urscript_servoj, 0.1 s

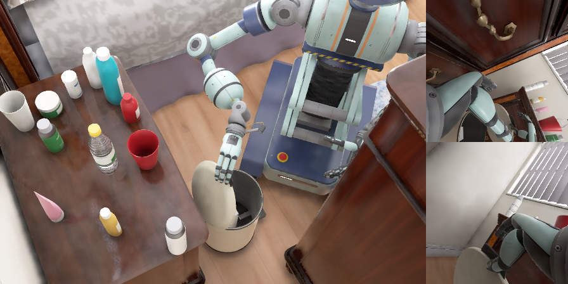R joints 22 53 -38 120 -18 -49 73, 598 -259 608, 71 1 -71, 71 0 71, 58, tips 14 11 124, 21 84 126, 4 84 125, -12 84 122. L joints -5 23 -23 136 16 -35 109, 447 36 654, 34 -94 7, -92 -31 26, 96, tips 15 12 123, 21 -106 124, 4 -106 125, -13 -107 122. Torso joints 59. Camera 1222 -145 2029, -45 -12 -88, -30 95 2
servoj([0.3818, 0.9176, -0.6687, 2.1011, -0.3114, -0.8534, 1.2680]) # right
rq_move(100) # right
set_thumb([0.014, 0.011, 0.124]) # right
set_index([0.021, 0.084, 0.126]) # right
set_middle([0.004, 0.084, 0.125]) # right
set_ring([-0.012, 0.084, 0.122]) # right
servoj([-0.0902, 0.4018, -0.4058, 2.3697, 0.2787, -0.6026, 1.9050]) # left
rq_move(0) # left
set_thumb([0.015, 0.012, 0.123]) # left
set_index([0.021, -0.106, 0.124]) # left
set_middle([0.004, -0.106, 0.125]) # left
set_ring([-0.013, -0.107, 0.122]) # left
set_torso([0.059])

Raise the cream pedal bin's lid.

servoj([0.4574, 0.9392, -0.6554, 2.0192, -0.2168, -0.8156, 1.2326]) # right
rq_move(102) # right
set_thumb([0.013, 0.011, 0.124]) # right
